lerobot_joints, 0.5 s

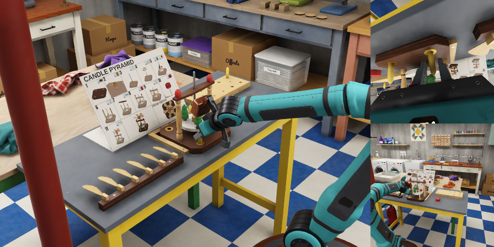R joints -16 -29 136 -30 34 43, 496 59 61, 70 -9 -71, 13 99 0, 29. Base. Camera -463 1129 904, 61 -63 -48, -73 -68 -3
{"j1.pos": -15.8, "j2.pos": -28.8, "j3.pos": 136.4, "j4.pos": -30.0, "j5.pos": 33.8, "j6.pos": 42.6, "grip.pos": 26, "forward.pos": 0.0, "left.pos": 0.0, "turn_left.pos": 0.0}

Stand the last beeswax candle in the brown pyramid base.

{"j1.pos": -16.2, "j2.pos": -32.5, "j3.pos": 133.4, "j4.pos": -26.1, "j5.pos": 39.8, "j6.pos": 37.8, "grip.pos": 26, "forward.pos": -0.2, "left.pos": -0.1, "turn_left.pos": 0.0}
